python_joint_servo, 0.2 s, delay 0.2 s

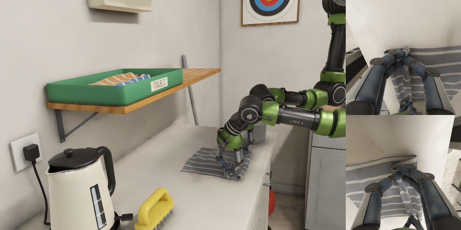R joints -47 -1 101 -30 -75 -129, 408 50 29, 0 0 -100, -100 5 0, 0, tips 0 -11 145, 12 1 146, -12 2 147. L joints 10 -19 118 13 -62 159, 405 258 30, -1 0 -100, 99 -15 -1, 0, tips 0 7 144, 12 -3 146, -12 -3 146. Torso joints 760. Base. Camera 162 1137 482, 44 -86 -26, -89 -45 -5
right.servo_j([-0.818, -0.014, 1.771, -0.532, -1.303, -2.255])
right.gripper.move(0.000)
right.move_thumb(0.000, -0.011, 0.145)
right.move_index(0.012, 0.001, 0.146)
right.move_middle(-0.012, 0.002, 0.147)
left.servo_j([0.180, -0.326, 2.064, 0.233, -1.084, 2.775])
left.gripper.move(0.000)
left.move_thumb(0.000, 0.007, 0.144)
left.move_index(0.012, -0.003, 0.146)
left.move_middle(-0.012, -0.003, 0.146)
torso.move(0.760)
base.move(0.000, 0.000, 0.000)

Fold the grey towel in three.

right.servo_j([-0.772, 0.032, 1.708, -0.516, -1.265, -2.286])
right.move_thumb(0.000, 0.016, 0.129)
right.move_index(0.012, -0.022, 0.133)
right.move_middle(-0.012, -0.021, 0.133)
left.servo_j([0.170, -0.288, 2.019, 0.227, -1.074, 2.783])
left.move_thumb(0.000, -0.020, 0.128)
left.move_index(0.012, 0.017, 0.134)
left.move_middle(-0.012, 0.020, 0.133)
